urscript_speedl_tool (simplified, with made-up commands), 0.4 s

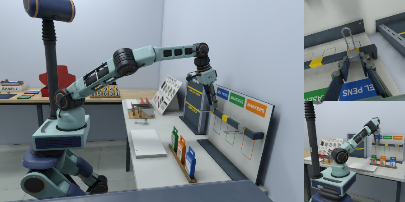R 327 253 947, 38 92 8, -19 0 98, 31. Base. Camera 505, 1 26 96, 100 -5 0

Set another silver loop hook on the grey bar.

speedl(in_tool([0.002, 0.000, 0.007, -0.01, 0.03, 0.00]), a=5)
rq_move(255)
set_base([0.000, 0.000, 0.000])
